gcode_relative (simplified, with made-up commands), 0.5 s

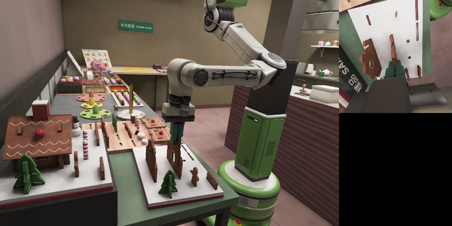R 650 322 108, 0 0 -100, -100 9 0, 7. Base. Camera 927 888 404, -38 -87 -31, -92 38 7

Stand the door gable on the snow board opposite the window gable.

G91 G1 X-0.4 Y-0.4 Z-9.5 A-0.4 B0.3 C0.0 S8.0
